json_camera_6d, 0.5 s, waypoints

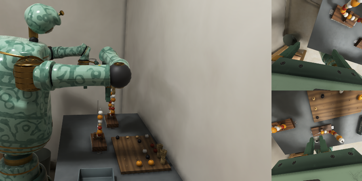R -138 40 1214, -5 97 25, 23 26 -94, 19. L -326 -38 1533, -6 97 25, 36 25 -90, 110. Base. Camera 583, 6 -97 -25
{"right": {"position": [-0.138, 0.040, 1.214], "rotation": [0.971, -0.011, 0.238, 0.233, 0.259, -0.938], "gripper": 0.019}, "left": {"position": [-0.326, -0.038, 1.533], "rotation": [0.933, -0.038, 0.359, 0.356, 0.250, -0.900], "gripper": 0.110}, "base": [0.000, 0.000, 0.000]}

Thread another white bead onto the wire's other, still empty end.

{"right": {"position": [-0.190, 0.026, 1.236], "rotation": [0.971, -0.006, 0.240, 0.233, 0.261, -0.937], "gripper": 0.000}, "left": {"position": [-0.326, -0.038, 1.533], "rotation": [0.933, -0.038, 0.359, 0.356, 0.250, -0.900], "gripper": 0.110}, "base": [0.000, 0.000, 0.000]}
